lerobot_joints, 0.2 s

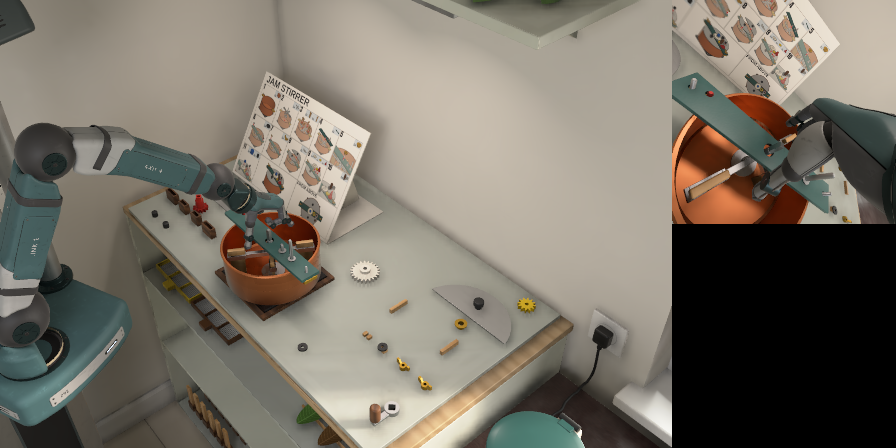R joints -64 18 111 12 -3, 293 504 152, 4 0 -100, 40 92 1, 71, tips 15 -13 123, 15 104 124, 6 43 74. Torso joints 624. Base. Camera 1088 -568 1270, -39 67 -64, 88 47 -4
{"j1.pos": -63.8, "j2.pos": 18.5, "j3.pos": 111.5, "j4.pos": 12.3, "j5.pos": -3.1, "grip.pos": 74, "thumb_x.pos": 15.2, "thumb_y.pos": -12.6, "thumb_z.pos": 122.8, "index_x.pos": 15.1, "index_y.pos": 104.3, "index_z.pos": 124.2, "middle_x.pos": 6.1, "middle_y.pos": 43.3, "middle_z.pos": 74.4, "t1.pos": 624.5, "forward.pos": 0.0, "left.pos": 0.0, "turn_left.pos": 0.0}

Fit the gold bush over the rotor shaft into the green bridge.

{"j1.pos": -63.6, "j2.pos": 18.4, "j3.pos": 111.4, "j4.pos": 12.4, "j5.pos": -3.3, "grip.pos": 68, "thumb_x.pos": 15.2, "thumb_y.pos": -5.6, "thumb_z.pos": 123.8, "index_x.pos": 15.1, "index_y.pos": 100.3, "index_z.pos": 125.2, "middle_x.pos": 6.0, "middle_y.pos": 43.2, "middle_z.pos": 74.2, "t1.pos": 624.5, "forward.pos": 0.0, "left.pos": 0.0, "turn_left.pos": 0.0}
